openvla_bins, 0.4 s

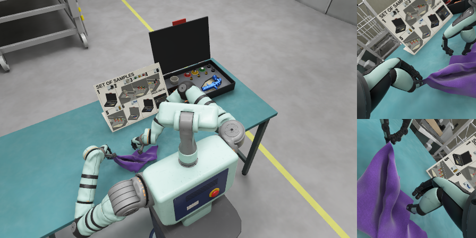R -226 170 1375, -4 70 71, -76 -48 43, 24, tips 12 21 104, 18 57 105, 4 57 105. L -354 195 1289, 21 60 77, 30 71 -63, 0, tips 13 -35 103, 17 -46 105, 3 -44 103. Base. Camera 1180, 0 -66 -75

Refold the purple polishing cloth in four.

128 136 138 126 128 128 76 128 128 128 128 128 128 128 128 128 128 128 128 128 128 128 0 128 128 128 128 128 128 128 128 128 128 128 128
